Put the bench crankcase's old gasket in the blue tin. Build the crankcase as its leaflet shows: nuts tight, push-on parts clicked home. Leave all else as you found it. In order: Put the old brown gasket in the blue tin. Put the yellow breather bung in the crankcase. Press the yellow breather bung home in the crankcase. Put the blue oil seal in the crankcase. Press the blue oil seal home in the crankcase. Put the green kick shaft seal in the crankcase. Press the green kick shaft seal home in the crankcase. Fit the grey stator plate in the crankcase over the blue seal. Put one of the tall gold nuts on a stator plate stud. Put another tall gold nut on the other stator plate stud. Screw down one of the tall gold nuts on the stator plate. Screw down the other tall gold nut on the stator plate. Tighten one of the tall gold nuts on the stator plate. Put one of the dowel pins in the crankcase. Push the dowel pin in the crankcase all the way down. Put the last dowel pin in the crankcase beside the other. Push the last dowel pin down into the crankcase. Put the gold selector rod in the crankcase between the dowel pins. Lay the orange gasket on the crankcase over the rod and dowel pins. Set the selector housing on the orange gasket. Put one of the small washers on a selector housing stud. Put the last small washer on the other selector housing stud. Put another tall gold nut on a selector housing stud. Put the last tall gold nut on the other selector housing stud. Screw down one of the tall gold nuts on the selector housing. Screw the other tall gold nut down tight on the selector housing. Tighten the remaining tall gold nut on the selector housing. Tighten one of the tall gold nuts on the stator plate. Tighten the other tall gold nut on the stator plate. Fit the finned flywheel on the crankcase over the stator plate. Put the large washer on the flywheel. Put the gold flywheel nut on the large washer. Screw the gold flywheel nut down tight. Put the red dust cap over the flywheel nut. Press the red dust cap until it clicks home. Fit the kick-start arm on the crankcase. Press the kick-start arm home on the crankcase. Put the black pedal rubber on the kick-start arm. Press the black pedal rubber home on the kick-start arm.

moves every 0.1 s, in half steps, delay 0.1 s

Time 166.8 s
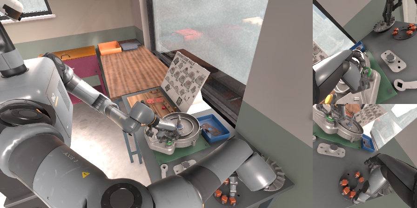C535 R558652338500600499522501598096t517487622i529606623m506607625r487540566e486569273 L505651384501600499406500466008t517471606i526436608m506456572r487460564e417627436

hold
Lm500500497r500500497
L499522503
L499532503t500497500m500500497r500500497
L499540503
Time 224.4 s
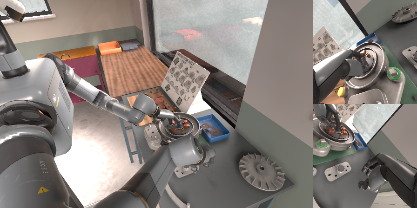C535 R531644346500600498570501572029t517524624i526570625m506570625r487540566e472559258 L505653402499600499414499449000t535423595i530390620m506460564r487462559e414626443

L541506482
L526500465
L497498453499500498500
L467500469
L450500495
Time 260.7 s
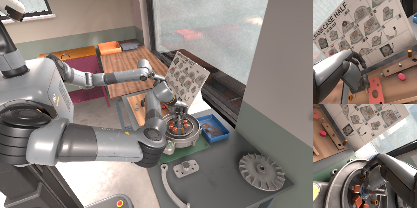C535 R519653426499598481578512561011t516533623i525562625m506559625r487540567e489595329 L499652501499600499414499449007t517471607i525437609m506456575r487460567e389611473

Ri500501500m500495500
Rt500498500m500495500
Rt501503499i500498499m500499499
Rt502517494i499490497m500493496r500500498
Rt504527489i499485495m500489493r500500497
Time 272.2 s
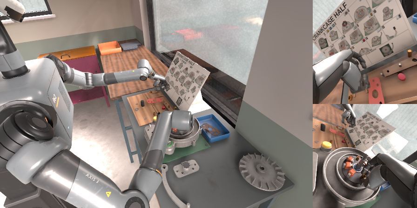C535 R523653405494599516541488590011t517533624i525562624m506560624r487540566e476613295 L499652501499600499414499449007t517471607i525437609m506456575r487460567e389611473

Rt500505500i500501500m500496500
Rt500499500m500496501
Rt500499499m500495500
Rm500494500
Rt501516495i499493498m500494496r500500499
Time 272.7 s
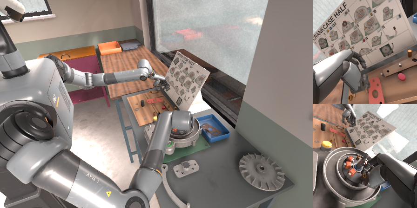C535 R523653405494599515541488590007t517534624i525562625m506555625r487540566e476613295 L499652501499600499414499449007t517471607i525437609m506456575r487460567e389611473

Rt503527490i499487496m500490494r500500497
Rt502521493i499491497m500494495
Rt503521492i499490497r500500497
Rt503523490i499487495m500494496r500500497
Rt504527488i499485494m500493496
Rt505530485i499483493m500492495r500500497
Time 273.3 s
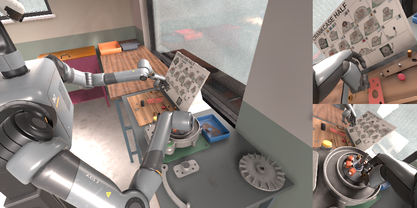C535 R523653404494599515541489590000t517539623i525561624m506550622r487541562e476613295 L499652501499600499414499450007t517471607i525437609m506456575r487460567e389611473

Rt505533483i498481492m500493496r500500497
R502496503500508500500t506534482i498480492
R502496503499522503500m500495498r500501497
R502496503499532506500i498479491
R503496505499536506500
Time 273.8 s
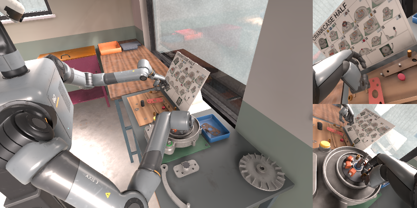C535 R523653404494599515551490586000t516541623i525562625m506547621r487541558e474616296 L499652500499600499414499450007t517471607i525437609m506456575r487460567e389611473

R503498505499536503500r500501499
R503498505499536503500
R503498505499536506500
R505498504499536506500t507533481m500497498r500501500
R505498504498538504500
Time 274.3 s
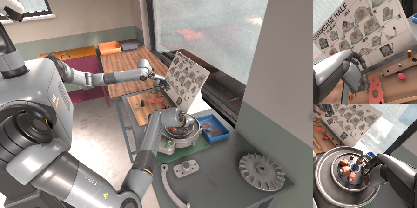C535 R522653404493599515576495564000t515541623i525561624m506547621r486542556e469622301 L499652501499600499414499449007t517471607i525437609m506456575r487460567e389611473

R505498504498538504500
R505498504499536506500
R507498503499536506500
R507498503498538504500t507532482i499482493m500492495
R506498501498538504500
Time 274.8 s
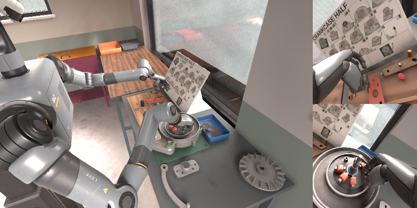C535 R522653405493599515594501535000t514541622i525561624m506547621r486543557e465625309 L498652501499600499414499449007t517471607i525437609m506456575r487460567e389611473

R506498501498532504500
R506498501499522503500
R507498500499516503500
R507498500499514503500
R506498499498512501500
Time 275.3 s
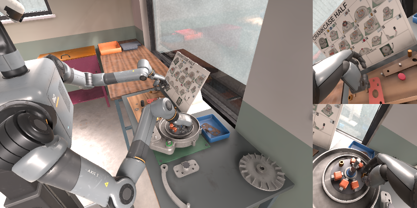C535 R522653405493599516599505513000t513542622i525561624m506547621r486543557e464627314 L498652501499600499414499449007t517471607i525437609m506456575r487460567e389611473

R506498499498512501500
R506498499499518503500
R507496500498528504500
R507496500498534504500e507492531
R506496499498536504500t511531483i498481492e516486523
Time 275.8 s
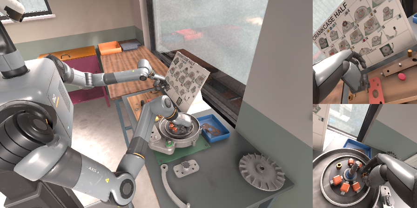C535 R522653405493599515600508495000t512542622i525561624m506547621r486543557e464626320 L498652501499600499414499449007t517471607i525437609m506456575r487460567e389611473

R506496499499536506500e521482522
R506496499499536506500e522480524
R506496499497538507500e523480526
R506496499496538505500t513531483e523478526
R505496497498532504500e518482522
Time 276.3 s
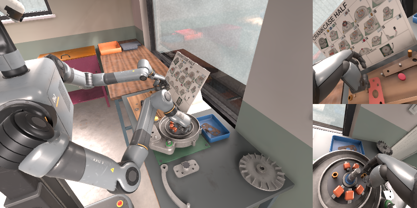C535 R522653406493598516592513462000t510543621i525560624m506547620r486543557e469622326 L499652501499600499414499449007t517471607i525437609m506456575r487460567e389611473

R505496497499522503500
R505496497498516501500t515531483e509490511
R505496497498514501500t512530484
R505496497499514503500e508490509
R505496497499514503500
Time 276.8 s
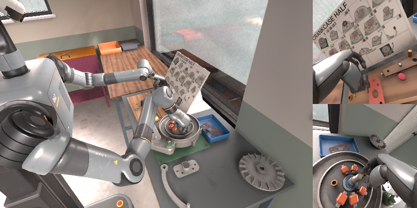C535 R522654406493598516584514447000t509543621i525560624m506547621r486543557e471619329 L499652501499600499414499449007t517471607i525437609m506456575r487460567e389611473

R504496495498510501500
hold
hold
R504494495t507516494i499491497m500496498e512490497
R506492494t500501500i500499500m500499500e516486495
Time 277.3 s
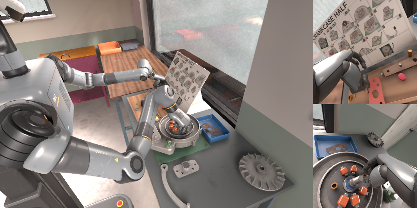C535 R522654406493599516581515443000t509544621i525560624m506547621r486543557e472618329 L499652501499600499414499449007t517471607i525437609m506456575r487460567e389611473

Rt500499500i500501500m500501500e514488496
R505490497500502500500t501499500i500502500m500503500
Rt499502498i500502499m500500498e509494499
R501496502t500501498i500503500m500502499
R500494500t503493500i501508500m500511501r500498504
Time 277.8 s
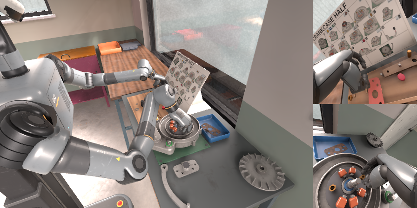C535 R523652405493599516580515442002t509538622i525562624m506551621r486543557e474617328 L499652500499600499414499450007t517471607i525437609m506456575r487460567e389611473

R500492500t505492501i501507501m500512503r500499505
R502492499t507491502i500504501m500511503r500499505
R502494499500496500500i500499501r500499506
R500496500502472496500t503498501i500496500
R500498500504446491500r500499504
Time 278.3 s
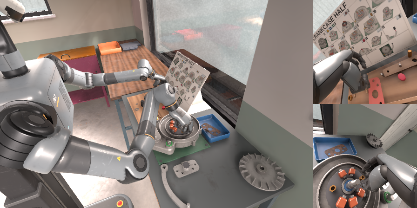C535 R523651405493599516583514446021t516529623i525568625m506564624r487541564e475616326 L499652501499600499414499449007t517471607i525437609m506456575r487460567e389611473

R501500497505434490500t501500500m500501500e514496428
R498500497505432490500e506498430
R499500498504434491500
R500502500504434491500
R500500500505432490500
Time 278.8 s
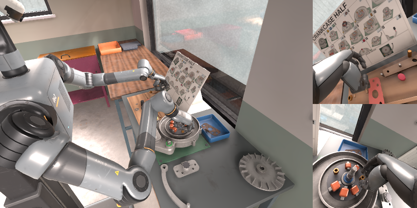C535 R523650405493599515600506504020t517528623i525565624m506565624r487540566e477615308 L499652501499600499414499449007t517471607i525437609m506456575r487460567e389611473

R500500500505436490500
R501504497503462493500
R500512496
R498512501
R499510503500500500500
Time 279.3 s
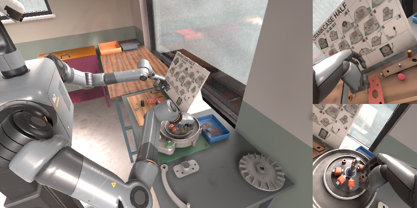C535 R523652405494599515592499540020t517528623i525565624m506565624r487540566e477614300 L499652501499600499414499449007t517471607i525437609m506456575r487460567e389611473

hold
hold
hold
Rt500504500i500496500m500496500
hold
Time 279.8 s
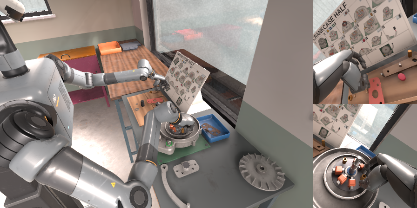C535 R523653405494599515592499540020t517528623i525565624m506565624r487540566e477614300 L499652501499600499414499449007t517471607i525437609m506456575r487460567e389611473

Rt500504500i500496500m500496500
Rt500504500i500495500m500496500
Rt500504500m500496500
Rt500504500i500499500m500496500
Rt500499500i500501500m500495500
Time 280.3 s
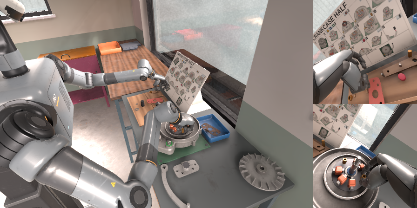C535 R523653405494599515592499540009t517534624i525560625m506558624r487540566e477614300 L499652501499600499414499449007t517471607i525437609m506456575r487460567e389611473

Rt500499500
Rm500495500
Rt501507498i500496499m500498499
Rt502519494i499490497m500493496r500500498
Rt502520493i499489496r500500497
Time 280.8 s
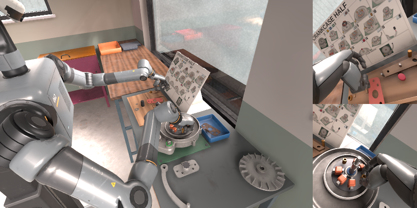C535 R523653405494599515592500540004t517535623i525560625m506553624r487540566e477614300 L499652501499600499414499449007t517471607i525437609m506456575r487460567e389611473

Rt502521492i499489496m500492496
Rt503523491i499487495m500490495r500500497
Rt503525489i499486494m500489494r500500497
Rt503526489i499485495
Rt504527488i499485494m500488493r500500497
R500498500499506503500t504528487
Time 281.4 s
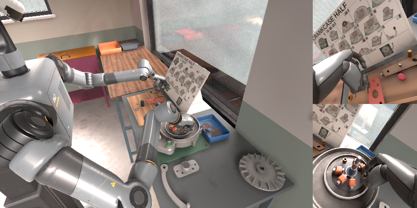C535 R523653405494599515592499540002t517537623i525559625m506553624r487540561e477614300 L499652501499600499414499449007t517471607i525437609m506456575r487460567e389611473

R500496500499516503500i499484494r500501497
R500494500499524503500t504529487m500487493
R500494500499526506500t505532484i499482492m500485491r500501498
R500494500499526506500t506535482i498480491m500484490r500501498
R500496500499526503500r500501499
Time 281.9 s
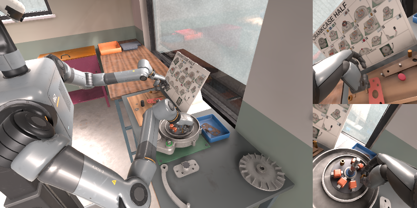C535 R523653405493599515597503523002t515537623i525559625m506553624r487542557e476616305 L499652501499600499414499449007t517471607i525437609m506456575r487460567e389611473

R500496500499526503500r500501499e501502521
R499496498499526506500i499482492
R500496500499526506500
R502496499500526504500t509534482i498480491m500492496
R502496499499524503500t510534482i498478490m500491495
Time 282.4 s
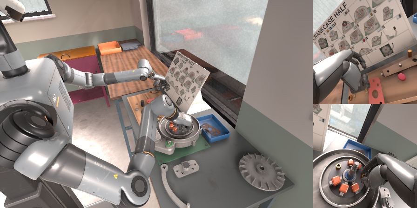C535 R522653405493599515600507498000t513539622i525559625m506545620r486543556e475618312 L499652501499600499414499449007t517471607i525437609m506456575r487460567e389611473

R503496498498524504500
R503496498498526504500
R503496498498526504500
R503496498498526504500
R503496498498526504500
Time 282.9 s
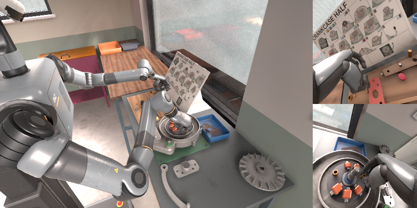C535 R522653405493599516596510475000t512539622i525558625m506545621r486543556e474619319 L499652501499600499414499449007t517471607i525437609m506456575r487460567e389611473

R503496498498526504500
R503496498499526506500t513534482
R503496498499526506500e501494525
R503496498498526504500
R502496496498520501500t515533482
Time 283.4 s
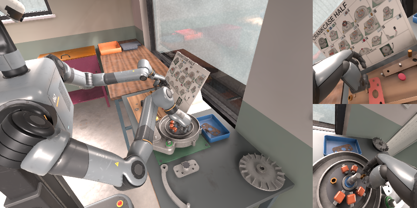C535 R523653406493598516587514452000t511540622i524558624m506545621r486543556e473618326 L499652501499600499414499449007t517471607i525437609m506456575r487460567e389611473

R502496496498510501500
hold
hold
R502494496t509518493i499489496m500496497
R502492496500502500500t500501500i500499500m500499500
Rt500499500i500501500m500501500
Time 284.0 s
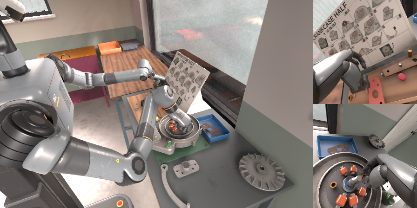C535 R523653406493599516583514447000t511540622i525558625m506545621r486543556e472618328 L499652501499600499414499449007t517471607i525437609m506456575r487460567e389611473

R503492498t500499500i500502500m500502500
R502492499t500500499i500502499m500502499
R500494500t500500499i500502500m500503500
Rt502494500i501508500m500513502r500499504
R500496500t504493501i501507501m500515503r500499505
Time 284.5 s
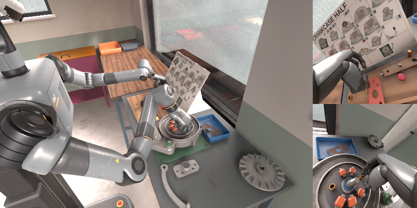C535 R523651405494599516583514446003t511536622i525561625m506549621r486543556e473618328 L499652501499600499414499450007t517471607i525437609m506456575r487460567e389611473

R499490498500496500500t505494501i500504500r500499505
R499486498500492500500i500499500m500507502r500499506
R501486497r500499505
R502486499r500499504
R500488500t501499500m500501500
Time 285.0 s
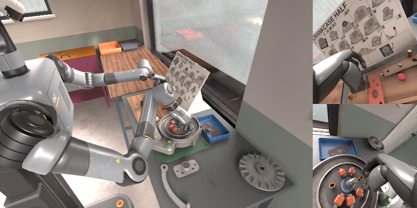C535 R523648405493599516585514449019t516529623i525566625m506564625r487541565e474617327 L499652501499600499414499449007t517471607i525437609m506456575r487460567e389611473

R500492500r500500501
Rr500500501
hold
hold
R500500500502496499500
R500500500502490499500
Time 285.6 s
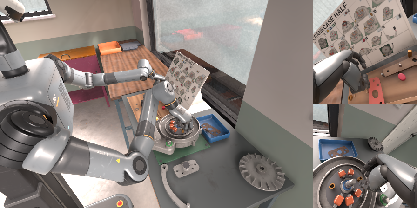C535 R523647405493599516585514449020t517528623i525565625m506565625r487540567e474617327 L499652501499600499414499449007t517471607i525437609m506456575r487460567e389611473

R499500498501484497500
R499500498501480497500
R500500500501476497500
R500502500502472496500
R500502500502472496500e507498465
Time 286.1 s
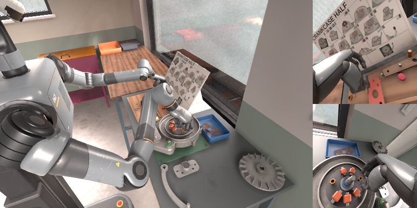C535 R523647405493599515593512466020t517528623i525565625m506565625r487540567e475617321 L499652501499600499414499449007t517471607i525437609m506456575r487460567e389611473

R499502498501472494500
R500500500501470494500
R500502500502470496500
R500502500502472496500
R499502498502472496500
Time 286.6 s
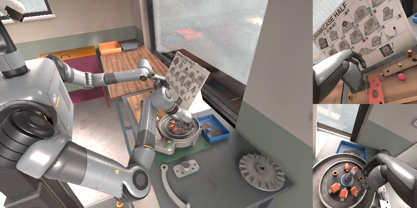C535 R523647405493599515599508494020t517528623i525565625m506565625r487540567e476617312 L499652501499600499414499449007t517471607i525437609m506456575r487460567e389611473

R499502498502470496500
R500500500502472496500
R500500500502472496500
R500502500502470496500e507488472
R500502500501472497500
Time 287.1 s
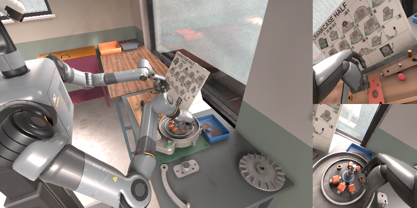C535 R523648405493599515598504521020t517528623i525565625m506565625r487540567e477615305 L499652501499600499414499449007t517471607i525437609m506456575r487460567e389611473

R500500500502472496500
R500500500502474496500
R499502498501478497500
R500510500501484497500
R500518500502490499500
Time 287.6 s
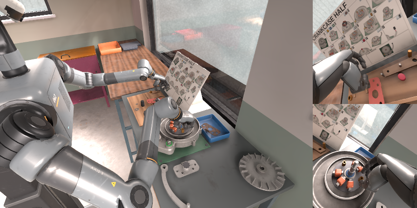C535 R523648405493599514590500544020t517528623i525565625m506565625r487540567e478613300 L499652501499600499414499449007t517471607i525437609m506456575r487460567e389611473

R500520500
R498516501500498500500
R498508501
hold
hold
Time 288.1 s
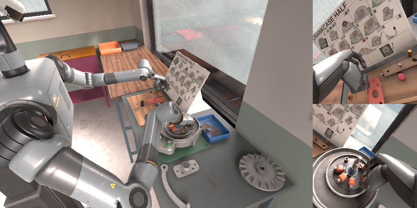C535 R523652405493599515588500547020t517528623i525565625m506565625r487540567e477614300 L499652501499600499414499449007t517471607i525437609m506456575r487460567e389611473

Rt500504500i499495500m500495500
R500500500
Ri499494500m500495500
Rt500503501i499494500m500495500
Rt500503501i500496500m500495500
Rt500504500i500499499m500495500
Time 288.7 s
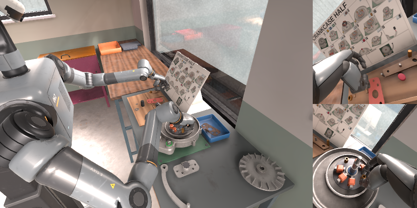C535 R523652405493599515588500547010t517533624i525559625m506558625r487540567e477614300 L499652501499600499414499449007t517471607i525437609m506456575r487460567e389611473

Rt500506500i500500499m500499500
Rt501508498i499494498m500496498
Rt502521492i499486496m500490495r500500498
Rt503528487i498481493m500486492r500500497
Rm500487493
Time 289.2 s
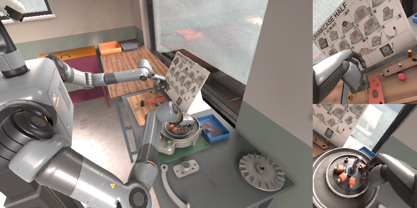C535 R523652405493599515588500547003t517537624i525558625m506555624r487540566e477614300 L499652501499600499414499449007t517471607i525437609m506456575r487460567e389611473

Rm500487493r500500497
Rr500500497
hold
Rr500500497
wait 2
R500498500501510502500r500501497
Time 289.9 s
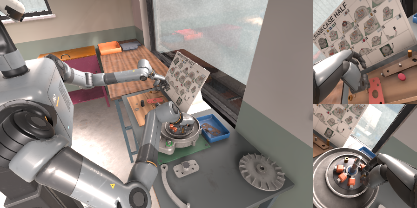C535 R523653405493599515588499547002t517537623i524558625m506555624r487540560e477614300 L499652501499600499414499449007t517471607i525437609m506456575r487460567e389611473

R501498502499520503500
R499498503498522504500
R498498501499522506500t504529487i499482493m500487493r500501499
R500500500500522504500
R500500500500522504500t506532484i498481491m500484491r500501499e501504516
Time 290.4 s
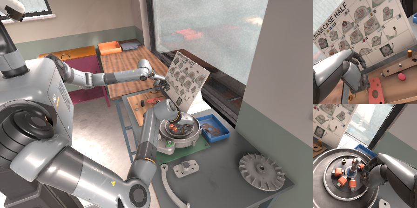C535 R523652405493599515595502531003t515537623i524557625m506555624r487542557e476616304 L499652501499600499414499449007t517471607i525437609m506456575r487460567e389611473

R498500501500522504500t507536481i498479490m500483490
R500500500499522506500t508537480m500482489
R497500499499524506500
R497500499500524504500m500481489
R499500498500522504500
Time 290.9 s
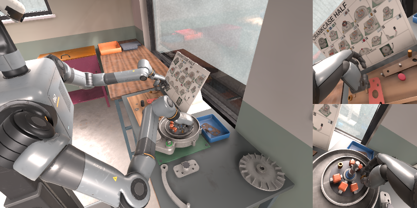C535 R523652406493599515599506510002t513537623i524556625m506556625r486543556e475618310 L499652501499600499414499449007t517471607i525437609m506456575r487460567e389611473

R499500498500520504500
R499500498500514504500
Rt512537480
hold
hold
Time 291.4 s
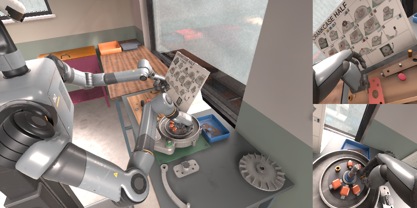C535 R523652406493599515600507497002t512537623i524556625m506556625r486543556e474618313 L499652501499600499414499449007t517471607i525437609m506456575r487460567e389611473

R496500498499510503500t514537480
R497500499500518504500
R499500498499522506500
R497500499499522506500
R497500499499522506500
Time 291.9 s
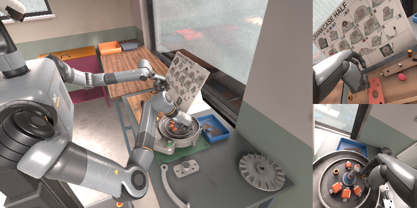C535 R523653406493599515598510482002t512537623i524556625m506556625r486543556e474619317 L499652501499600499414499449007t517471607i525437609m506456575r487460567e389611473

R497498499500524504500t515537479e501498521
R498498501500524504500
R498498501499522506500
R498498501499522506500
R500498500499524506500t515536481i498477489m500492495
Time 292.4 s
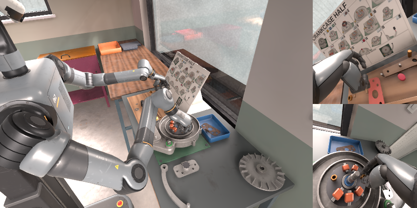C535 R523653405492598516591513462000t512539622i524558625m506546620r486543556e473619323 L499652501499600499414499450007t517471607i525437609m506456575r487460567e389611473

R501498502498524504500
R501498502499522503500
R500498500499514503500
Rt517535480
hold
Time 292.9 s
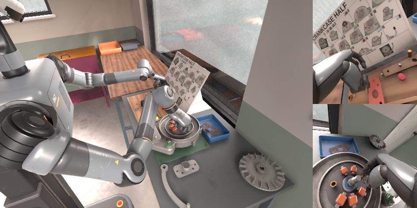C535 R523653406493598516585515449000t512539622i524558625m506546620r486543556e472619328 L499652501499600499414499449007t517471607i525437609m506456575r487460567e389611473

hold
Rt510519493i499488496m500496498
R503496501t499500500i500499500m500499500
R502494499t500499500i500501500m500501500
Rt500499500i500501500m500502500
R501494502t501499499i500502499m500503499
Rt501499499i500502499m500503500
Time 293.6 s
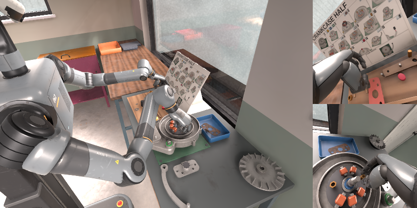C535 R523652405492598516584515448001t511536623i525560626m506548621r486543556e472619328 L499652501499600499414499449007t517471607i525437609m506456575r487460567e389611473

R501496502t503492500i501507499m500514502r500499504
R500496500t504492501m500518504r500499505
R500492500502496499500t504494501i500504500m500520504r500500506
R500486500502492499500i500499500m500509502r500499506
R501484497i500498500m500501501r500499505
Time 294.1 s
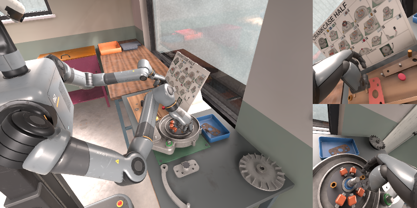C535 R523650406492598517585515450022t516529623i525567625m506567624r487542562e473618327 L499652501499600499414499449007t517471607i525437609m506456575r487460567e389611473

R499484498i500499500m500497500r500499504
R499490498m500497500
R500492500
hold
hold
